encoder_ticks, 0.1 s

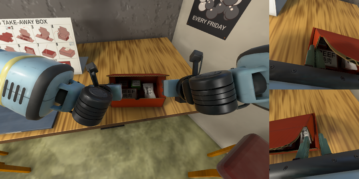R joints 150 39 -117 137 -133 73 104, 508 -134 148, 72 7 -69, 9 -100 -1, 26. L joints 142 26 -119 131 -144 84 120, 528 101 119, 81 1 -58, 3 -100 2, 2. Torso joints 290. Base. Head 0 50. Camera 226 1 456, 64 0 -77, 0 -100 0
3749,2487,715,3602,535,2878,3235,26,3669,2342,692,3539,406,3005,3411,2,290,0,0,2048,2048,2618

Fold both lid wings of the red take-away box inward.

3772,2630,706,3584,600,2705,2951,26,3667,2342,690,3542,397,3009,3417,0,289,0,0,2048,2048,2618
